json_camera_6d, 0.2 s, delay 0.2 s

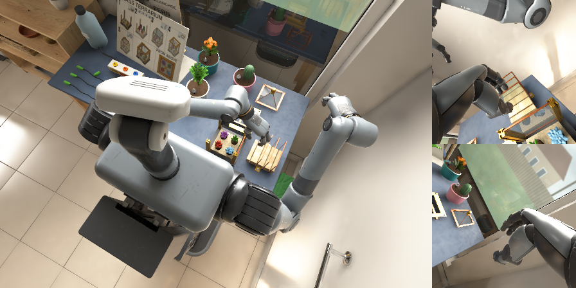R 415 -116 852, 20 8 98, -9 -99 10, 51, tips 17 13 123, 27 80 124, 6 80 124, -13 40 66. L 160 -19 946, 5 44 90, -88 -41 25, 32, tips 17 -23 123, 26 -71 125, 6 -71 125, -13 -40 67. Base. Camera 1924, 3 -34 -94
{"right": {"position": [0.415, -0.116, 0.852], "rotation": [-0.976, 0.108, 0.190, -0.090, -0.991, 0.101], "gripper": 0.051, "thumb": [0.017, 0.013, 0.123], "index": [0.027, 0.080, 0.124], "middle": [0.006, 0.080, 0.124], "ring": [-0.013, 0.040, 0.066]}, "left": {"position": [0.160, -0.019, 0.946], "rotation": [-0.479, 0.799, -0.363, -0.877, -0.413, 0.246], "gripper": 0.032, "thumb": [0.017, -0.023, 0.123], "index": [0.026, -0.071, 0.125], "middle": [0.006, -0.071, 0.125], "ring": [-0.013, -0.040, 0.067]}, "base": [0.000, 0.000, 0.000]}

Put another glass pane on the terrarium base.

{"right": {"position": [0.415, -0.115, 0.852], "rotation": [-0.976, 0.110, 0.190, -0.092, -0.991, 0.101], "gripper": 0.051, "thumb": [0.017, 0.013, 0.123], "index": [0.026, 0.080, 0.124], "middle": [0.006, 0.080, 0.124], "ring": [-0.013, 0.040, 0.066]}, "left": {"position": [0.216, -0.004, 0.954], "rotation": [-0.470, 0.882, 0.014, -0.852, -0.458, 0.254], "gripper": 0.032, "thumb": [0.017, -0.022, 0.124], "index": [0.026, -0.071, 0.125], "middle": [0.006, -0.070, 0.125], "ring": [-0.013, -0.040, 0.067]}, "base": [0.000, 0.000, 0.000]}
